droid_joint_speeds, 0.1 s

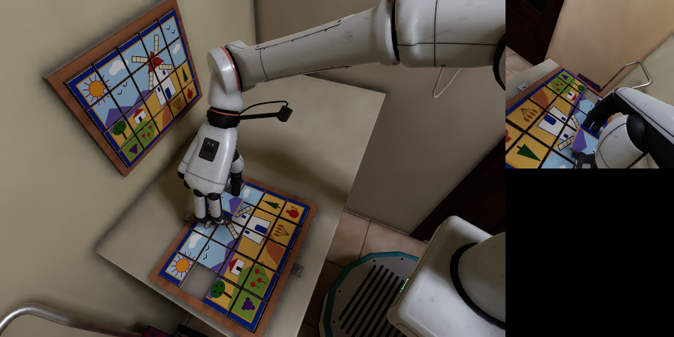R joints -13 28 87 14 85 -132, 578 256 903, 0 -2 -100, -27 96 -1, 50, tips 21 32 176, 33 103 178, 9 103 177, -14 60 79, -31 60 72. Torso joints 421. Base. Camera 291 413 1437, 46 -39 -79, -72 -69 -8

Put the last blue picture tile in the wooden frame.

[-0.40, -0.07, 0.11, 0.20, -0.33, 0.39, 0.74, 0.000, 0.000, 0.000, 0.000, 0.000, 0.000, 0.000, 0.000, 0.000, 0.000, 0.000, 0.000, 0.000, 0.000, 0.000, 0.000, 0.000, 0.000, 0.00]
